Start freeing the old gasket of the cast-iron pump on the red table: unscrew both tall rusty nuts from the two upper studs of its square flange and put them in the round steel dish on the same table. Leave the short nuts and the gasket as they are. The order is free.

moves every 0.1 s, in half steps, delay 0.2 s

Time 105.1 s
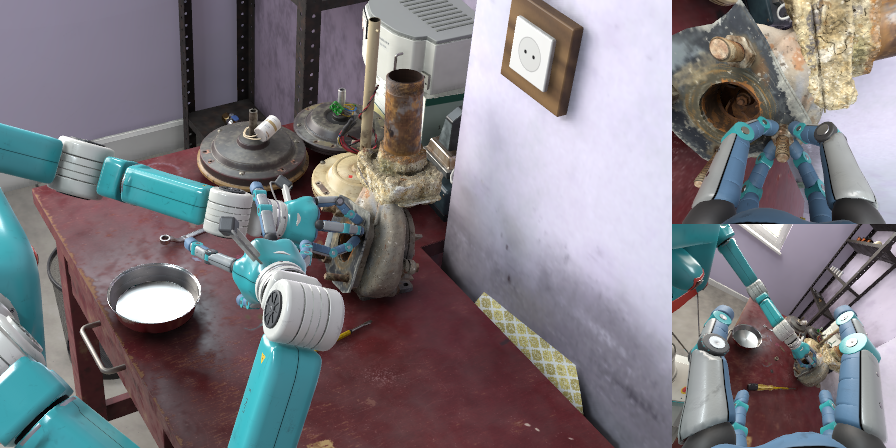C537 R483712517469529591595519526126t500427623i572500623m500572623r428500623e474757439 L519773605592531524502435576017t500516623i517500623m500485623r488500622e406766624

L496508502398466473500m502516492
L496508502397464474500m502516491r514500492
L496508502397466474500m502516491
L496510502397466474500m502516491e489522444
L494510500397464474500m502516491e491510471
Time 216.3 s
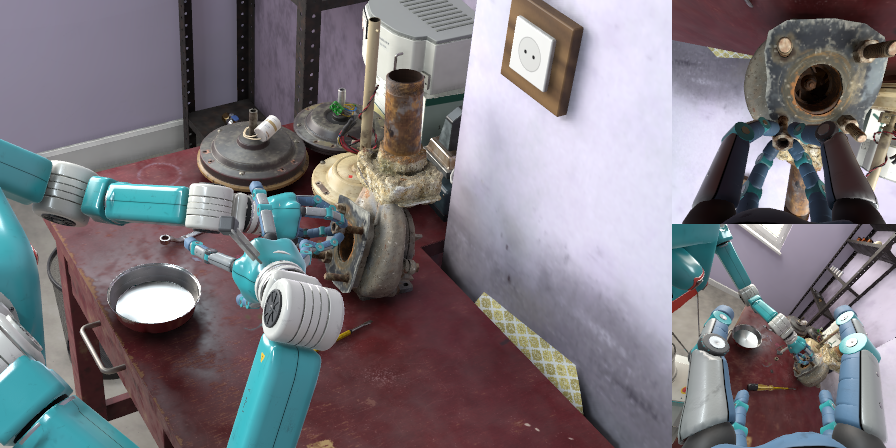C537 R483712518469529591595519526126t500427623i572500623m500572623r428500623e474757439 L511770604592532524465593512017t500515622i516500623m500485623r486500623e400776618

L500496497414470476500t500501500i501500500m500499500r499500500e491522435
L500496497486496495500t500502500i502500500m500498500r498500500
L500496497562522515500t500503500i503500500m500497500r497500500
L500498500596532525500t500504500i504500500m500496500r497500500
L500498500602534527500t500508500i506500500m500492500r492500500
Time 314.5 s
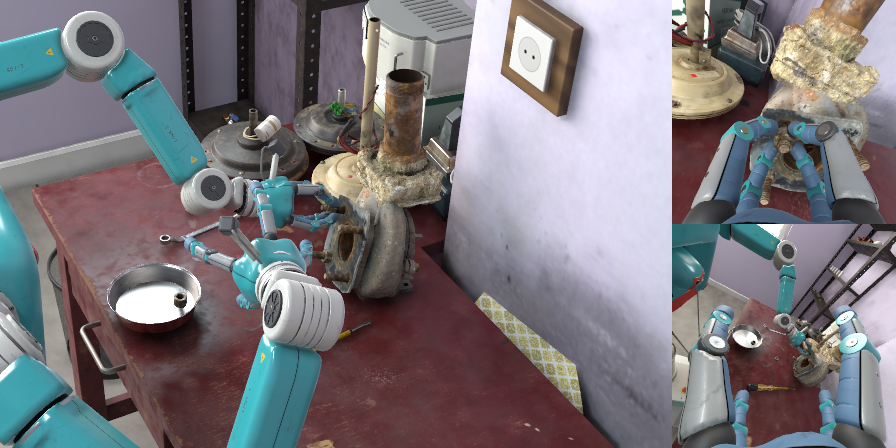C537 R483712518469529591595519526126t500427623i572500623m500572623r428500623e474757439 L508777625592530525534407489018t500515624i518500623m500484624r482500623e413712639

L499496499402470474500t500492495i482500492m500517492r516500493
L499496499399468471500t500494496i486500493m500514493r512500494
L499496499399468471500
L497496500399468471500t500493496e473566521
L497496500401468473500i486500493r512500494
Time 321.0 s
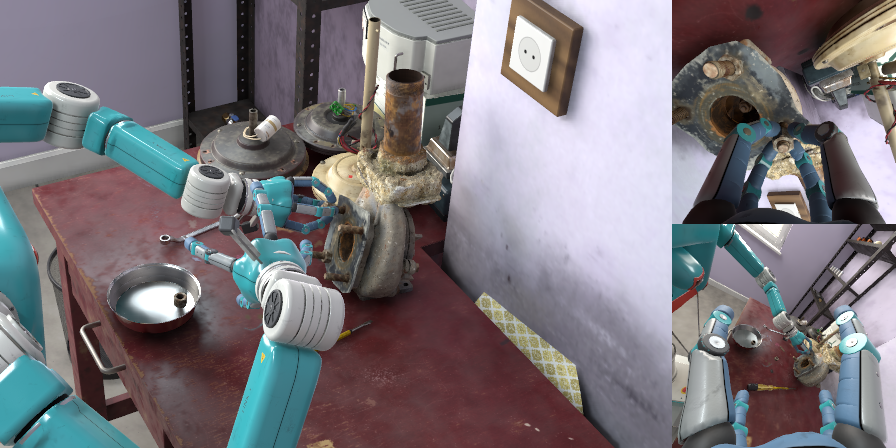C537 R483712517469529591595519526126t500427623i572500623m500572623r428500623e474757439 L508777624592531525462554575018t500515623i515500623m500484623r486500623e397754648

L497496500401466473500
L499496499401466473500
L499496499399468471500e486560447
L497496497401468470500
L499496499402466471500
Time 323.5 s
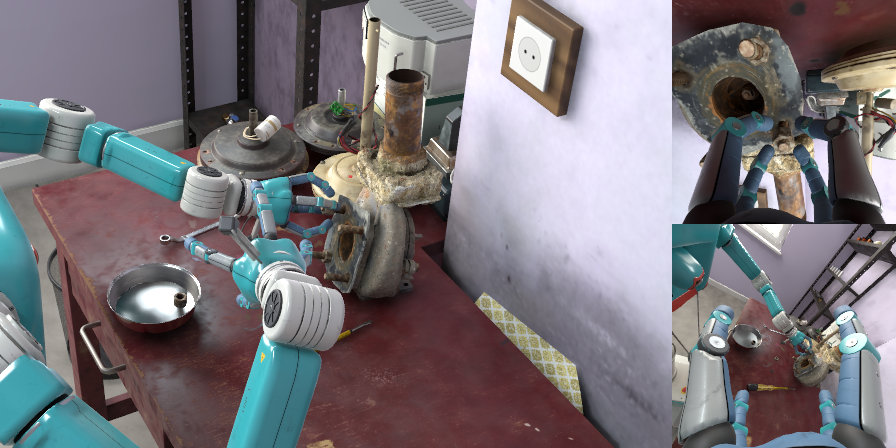C537 R483712518469529591595519526126t500427623i572500623m500572623r428500623e474757439 L508777624592530525464539584036t500525623i525500623m500475623r476500623e397753648

L500496500601532529500
L499496499599532527500e524428500
L499496499599532527500
L499496499601532529500
L499498499601532529500
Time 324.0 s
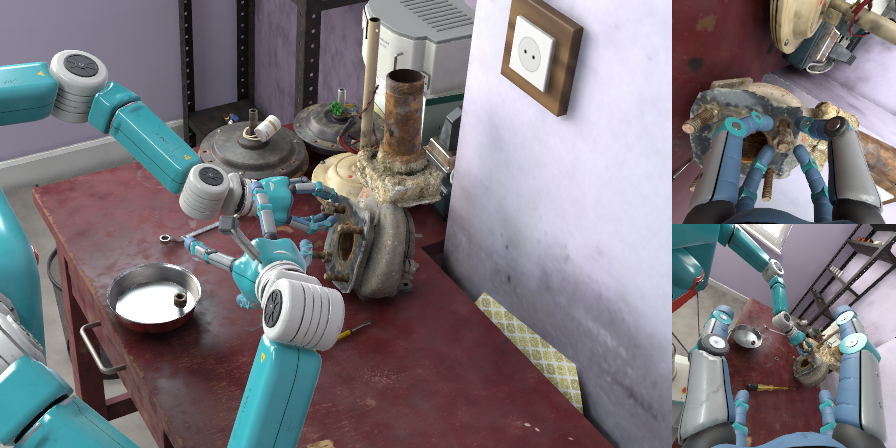C537 R483712518469529591595519526126t500427623i572500623m500572623r428500623e474757439 L508777625592530525495445583036t500525623i525500623m500475623r476500623e404733650

L498498496601532529500e528432472
L498498496601532529500t500496500i496500500m500505500r504500500
L500496497601532529500t500495500i495500500r505500500
L499498499592530526500t500495500m500506500
L499498499556518515500t500495500i495500500m500506500r505500500e517464469
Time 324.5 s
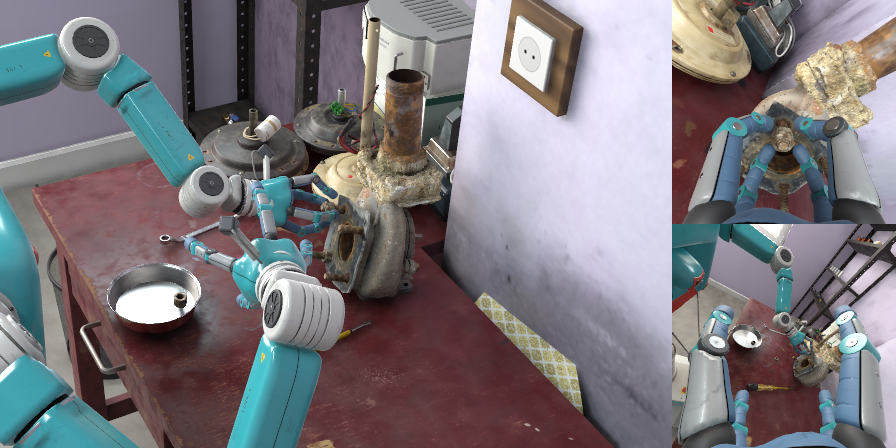C537 R483712518469529591595519526126t500427623i572500623m500572623r428500623e474757439 L508777624592530525531405499029t500521623i521500623m500479623r479500623e411715642

L499498499t500495500i495500500m500506500r505500500
L499496499501500501500t500495500i495500500m500506500r505500500
Lt500495500i499500500m500506500r505500500
Lt500499499i498500499m500503498r502500499
L499498499493498496500t500495497i491500496m500510495r508500496
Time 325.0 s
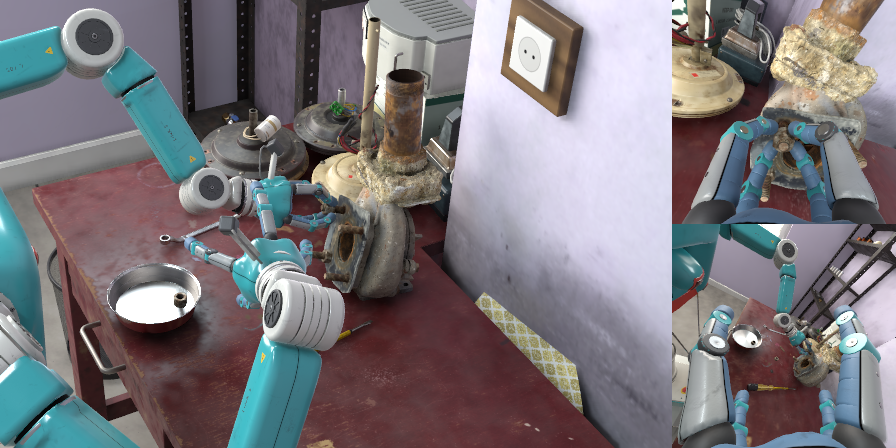C537 R483712518469529591595519526126t500427623i572500623m500572623r428500623e474757439 L507777624592531525536408482018t500515624i518500624m500484625r483500624e413710638

L500498500458486487500t500491495i484500492m500516491r514500492
L499496499420474479500t500489494i482500491m500518490r517500491
L497496500402470474500
L497496500401468473500r516500492
L497496500399466471500e472564528
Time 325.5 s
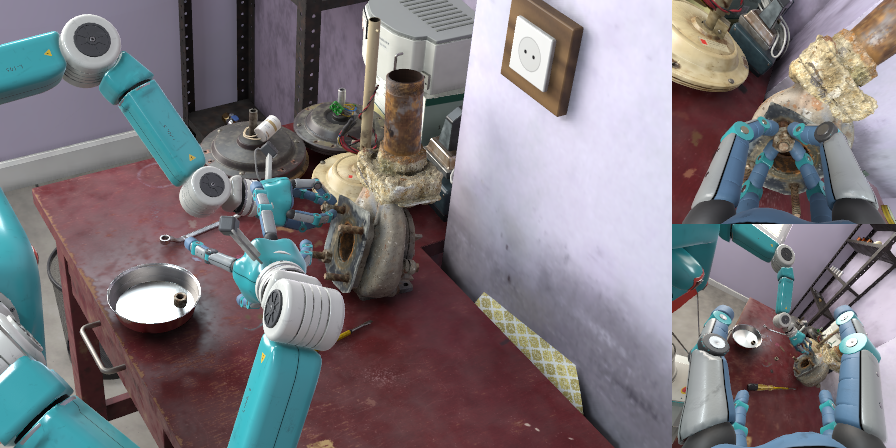C537 R483712518469529591595519526126t500427623i572500623m500572623r428500623e474757439 L508777624592531525518412544016t500514622i517500623m500485623r485500623e409719645

L497496500399468471500
L496496502401468470500
L496496502401468470500e474570511
L497496500399468471500
L497496500399468471500
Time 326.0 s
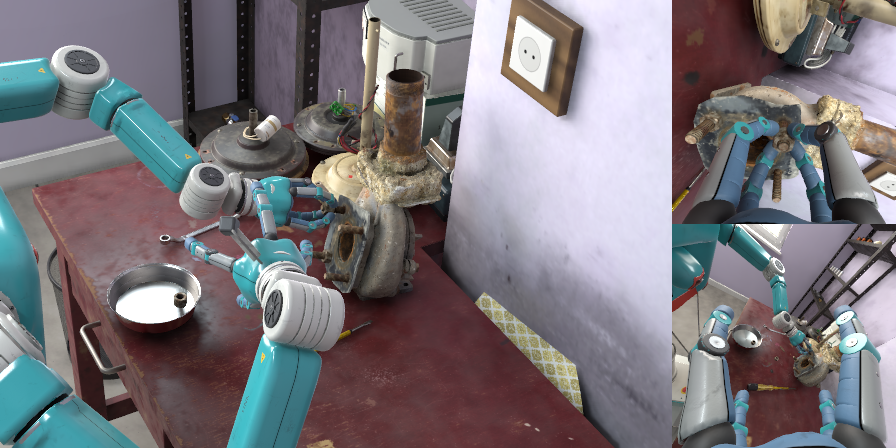C537 R483712517469529591595519526126t500427623i572500623m500572623r428500623e474757439 L508777624592530525478487597016t500514622i516500623m500485623r484500623e402738651

L497498500401468473500e477568490
L497498500399468471500
L497498500401468473500
L497498500399466471500e481568470
L497498500399466471500
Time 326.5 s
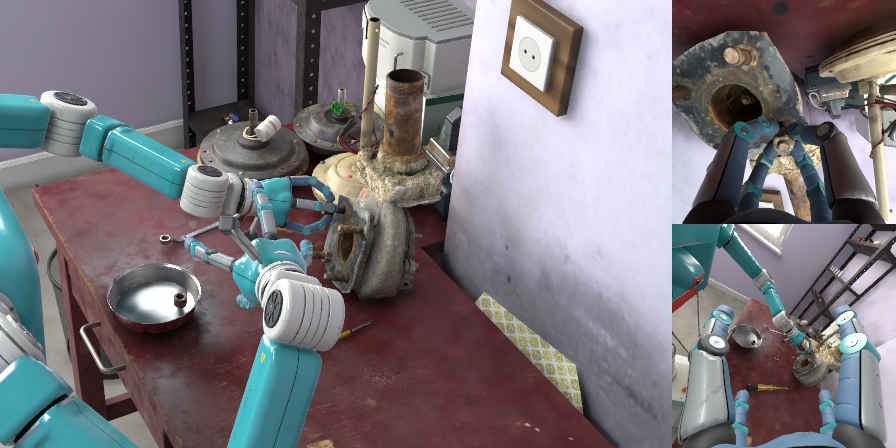C537 R483712517469529591595519526126t500427623i572500623m500572623r428500623e474757439 L508777624592531525461569561016t500514622i516500623m500485623r485500623e396758647

L497498500399468471500
L499498499402468471500
L497498497401466473500e490558440
L497498497401468473500
L499498499399468471500
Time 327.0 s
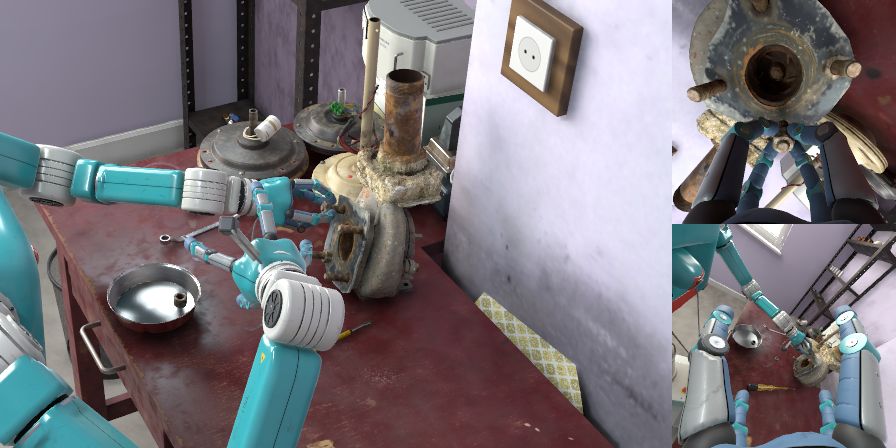C537 R483712517469529591595519526126t500427623i572500623m500572623r428500623e474757439 L508776624592531525479591465016t500514622i517500623m500485623r485500623e392775633

L497498497399466471500
L498496496401466473500t500493497i487500494m500513493r512500494e500530419
L498496496399468471500t500498499i495500498m500505498r504500498
L498496496415472475500t500501500i501500500m500499500r499500500
L500496497486494495500t500502500i502500500m500498500r498500500
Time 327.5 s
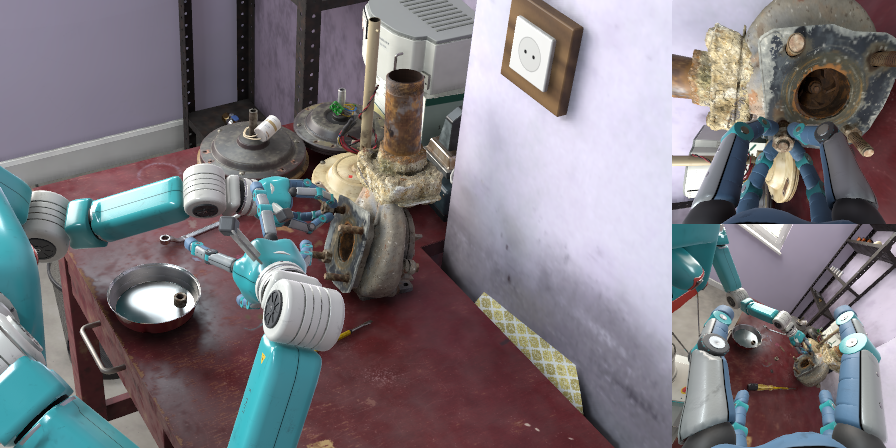C537 R483712518469529591595519526126t500427623i572500623m500572623r428500623e474757439 L508776624592530525521514403017t500515623i518500623m500485623r484500623e391785612

L499496499560520517500t500503500i503500500m500497500r497500500
L499494499595532526500t500504500i503500500m500496500r496500500e496480588
L500494497602534527500t500507500i506500500m500492500r493500500
L500494497602534527500t500506500i504500500
L500496500601534529500
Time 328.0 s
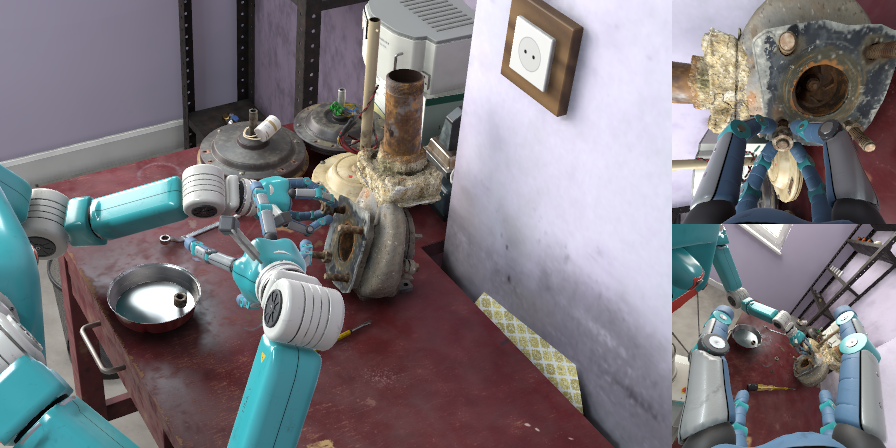C537 R483712518469529591595519526126t500427623i572500623m500572623r428500623e474757439 L508776624592530525496571429030t500522623i523500623m500479624r479500623e391782622

L499496501599532527500e508446575
L499496499599532527500
L499496499598532529500r499500500
L500496500598532529500
L500496500599532527500e516430544
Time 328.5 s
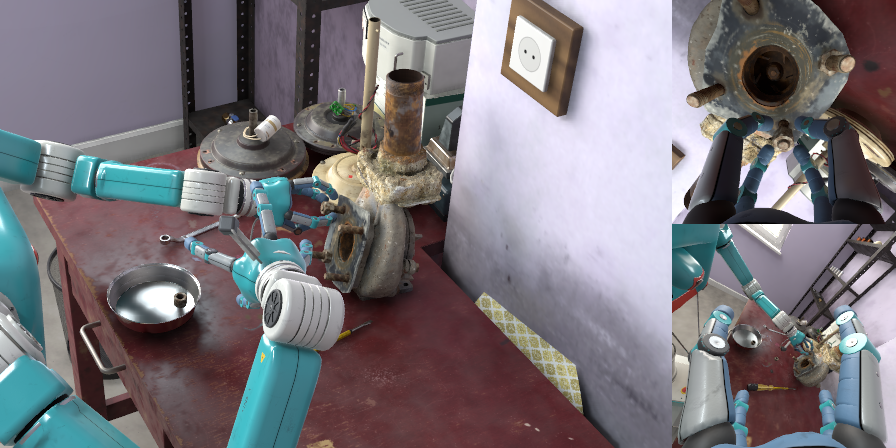C537 R483712518469529591595519526126t500427623i572500623m500572623r428500623e474757439 L507776624592530525464591522036t500525623i524500623m500475624r476500623e393768641

L499496499601532529500
L499496499598532529500
L499498499601532529500
L499498499601532529500e522426514
L499496499601532529500
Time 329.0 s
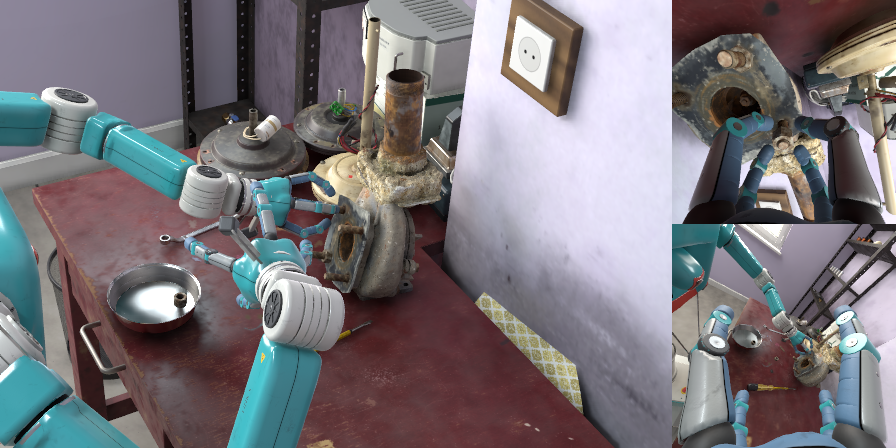C537 R483712518469529591595519526126t500427623i572500623m500572623r428500623e474757439 L507777624592530526466530589036t500525623i524500623m500475624r475500623e398749650

L499496499599532527500
L500498497599532530500e525428493
L500496497601532529500
L499496499599532527500
L497498497598532529500e527432473
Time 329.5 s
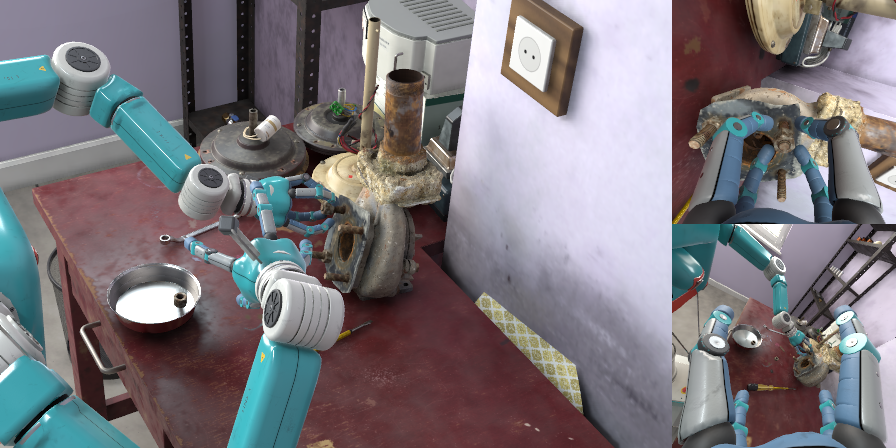C537 R483712517469529591595519526126t500427623i572500623m500572623r428500623e474757439 L507777624592530525503430571036t500525623i524500623m500475624r475500623e405729649

L498498496601532529500t500496500i495500499m500505499r504500500
L500498497601532529500t500495500i494500499m500506499
L499498499595530526500i495500500m500506500r505500500
L499496501559518515500t500495500i495500500m500505500r505500500
Lt500495500i496500500m500505500r505500500
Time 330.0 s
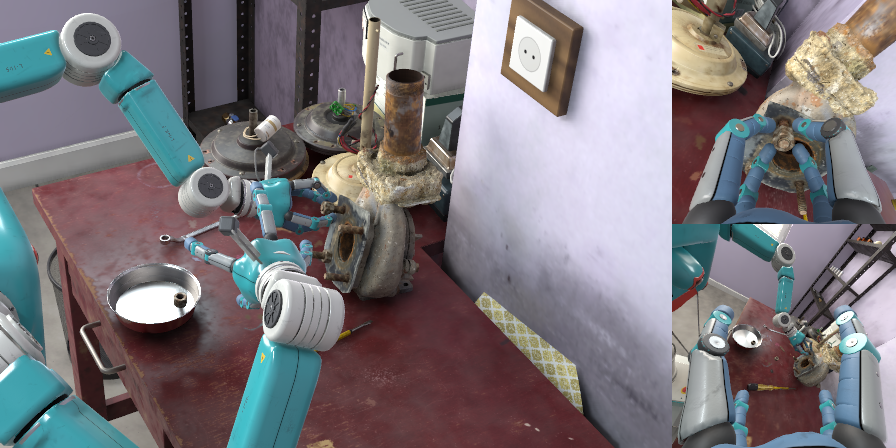C537 R483712518469529591595519526126t500427623i572500623m500572623r428500623e474757439 L507777624592530525533406490027t500520623i520500623m500480623r479500623e412712640

Lt500495500i495500500m500505500r505500500
L499496499t500501500i495500500m500505500r505500500
L499496499491498498500t500501500i499500500m500501500r505500500
L499496499457486488500t500496498i496500498m500504498r503500498e494516513
L499496499420474479500t500491497i490500495m500511495r509500495
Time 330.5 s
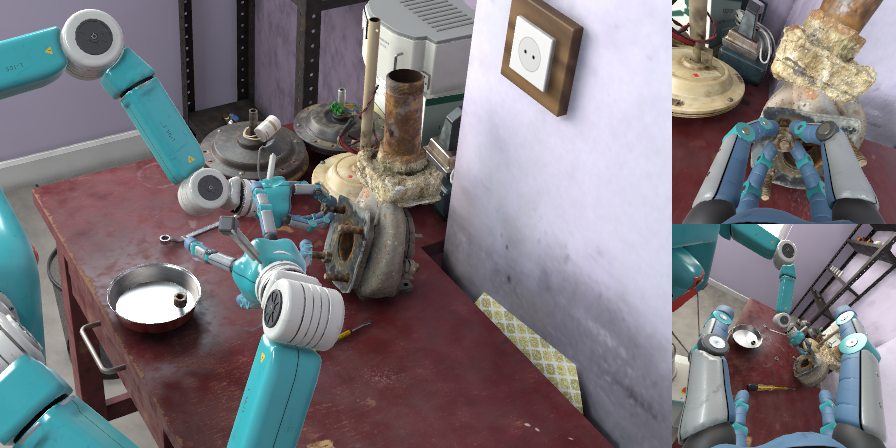C537 R483712517469529591595519526126t500427623i572500623m500572623r428500623e474757439 L507777625592530525535408484021t500518623i516500624m500484624r484500624e412712640

L499496499401468473500t500488494i484500491m500517491r515500491
L499496499399468471500t500488494i483500490m500518490r516500491
L499496499399468471500i483500491
L497496500399468471500
L497496500401468473500e477562514
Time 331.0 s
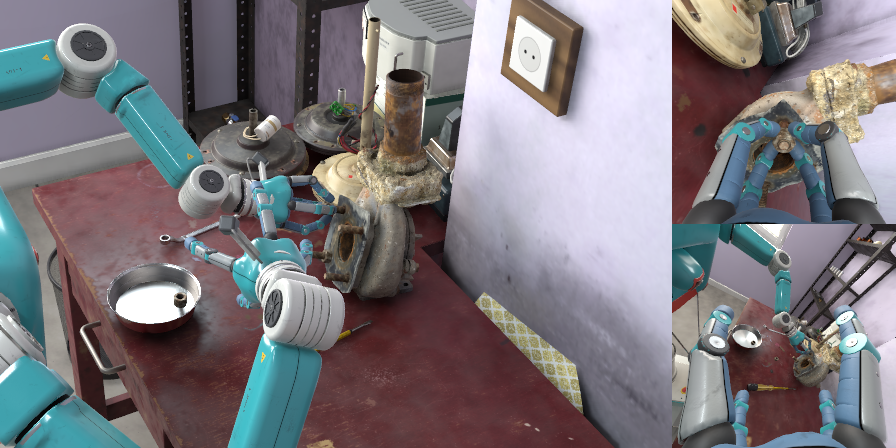C537 R483712518469529591595519526126t500427623i572500623m500572623r428500623e474757439 L507777624592531525505428569017t500515623i515500623m500485623r485500622e406727649

L497496500399468471500
L497496500401468470500
L497496500399468471500
L497496500401468473500e478568491
L497496500401468473500
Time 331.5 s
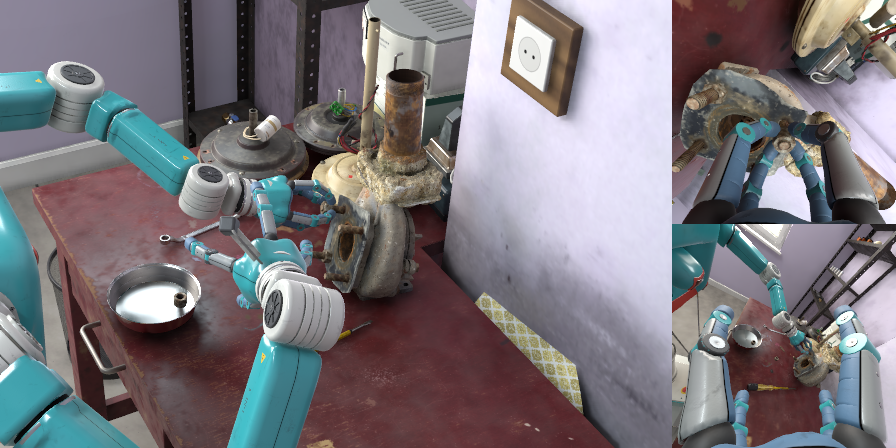C537 R483712518469529591595519526126t500427623i572500623m500572623r428500623e474757439 L507777624592531525469517593017t500515623i515500623m500485623r485500622e399746650

L497496500402468471500
L497496500399466471500e480570468
L497496500399466471500
L497496500399466471500
L497496500399468471500e486562447
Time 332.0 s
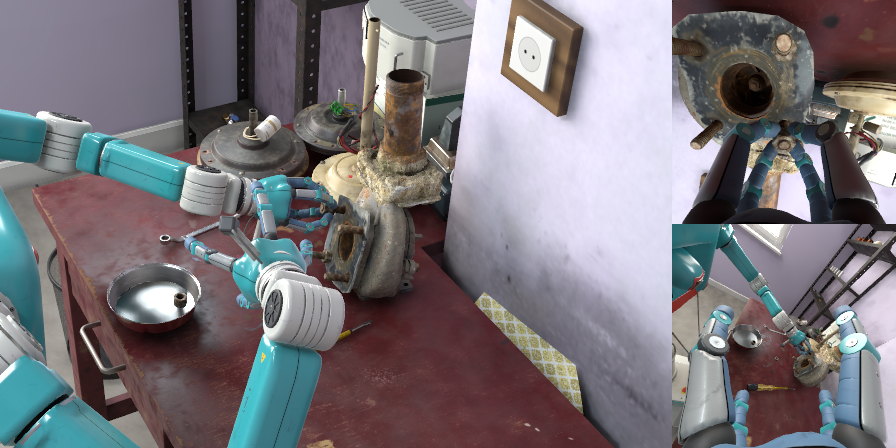C537 R483712517469529591595519526126t500427623i572500623m500572623r428500623e474757439 L507776624592531525463589525017t500515623i515500623m500485623r485500622e394765643

L499496499401466470500
L499496499401466473500r515499493e492552434
L499496499399468471500
L499496499399466471500
L499496499401466473500t500491496i488499494m500513494r511499495e499532418
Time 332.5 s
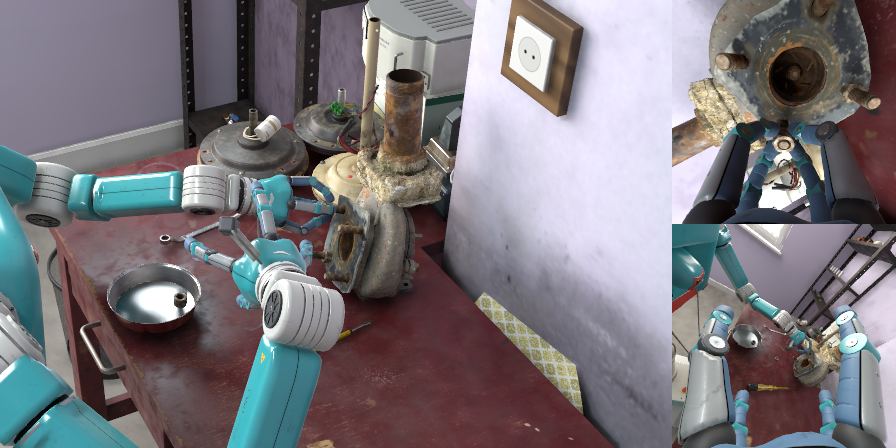C537 R483712518469529591595519526126t500427623i572500623m500572623r428500623e474757439 L507776624592531525498566425017t500515623i515500623m500485623r485500623e391780626

L499496499402466471500t500497499i496500498m500505498r504500498
L497498497415472475500t500501500i501500500m500499500r499500500
L497498497486496495500t500502500i502500500m500498500r498500500e499502489
L499496499560520517500t500503500i503500500m500497500r497500500
L499496499595530526500t500504500i503500500m500497500r496500500e497480584
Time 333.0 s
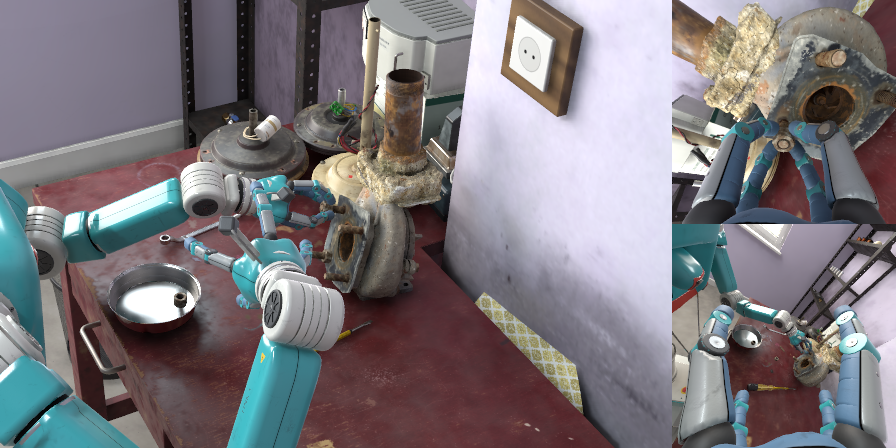C537 R483712517469529591595519526126t500427623i572500623m500572623r428500623e474757439 L507776624592531525522512403021t500517623i517500623m500483624r484500623e391785609

L499496499602532527500t500506500i507500500m500493500r492500500
L500496500599534527500t500505500
L500496500601534529500r495500500
L499496501599532527500t500502500r498500500e507448573
L497496500601534529500
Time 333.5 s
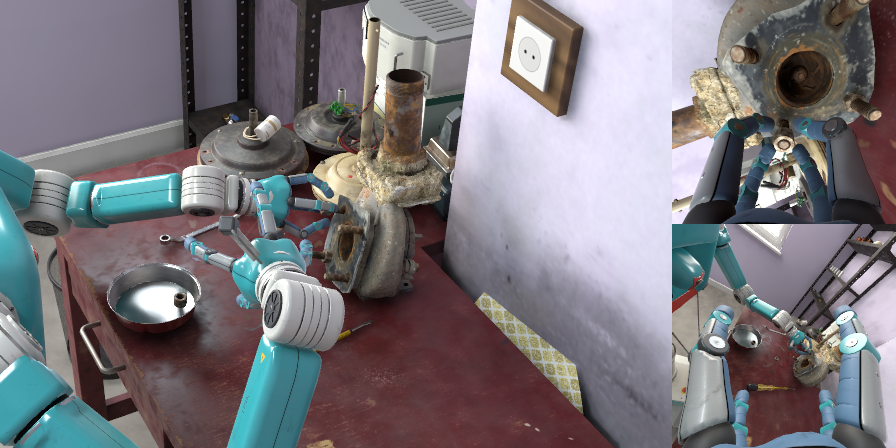C537 R483712518469529591595519526126t500427623i572500623m500572623r428500623e474757439 L507776624592530525481590462035t500524623i524500623m500476624r475500623e391777631

L497496500601534529500
L499496499599532527500e517434550
L501496499599532527500
L500496500598532529500
L497496500599532530500
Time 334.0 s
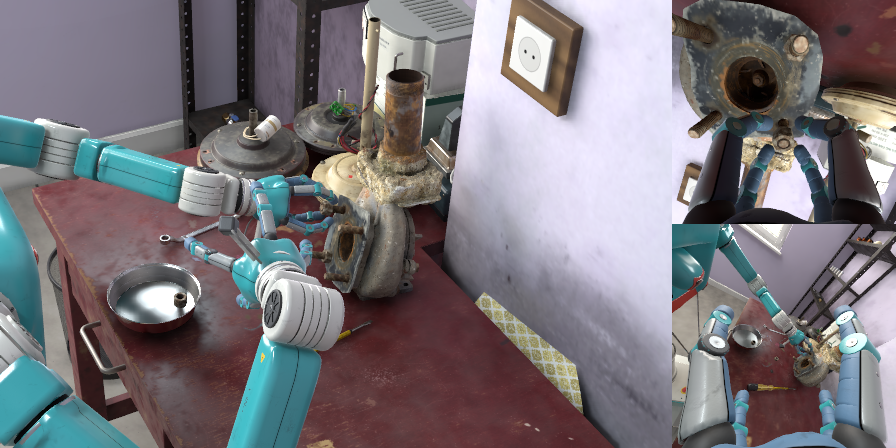C537 R483712518469529591595519526126t500427623i572500623m500572623r428500623e474757439 L507776624592530525461571558036t500525623i525500623m500476624r475500623e395760646

L499496499601532529500e521424522
L500498497601534529500
L499496499599534527500
L499498499599532527500e525426499
L499498499601532529500
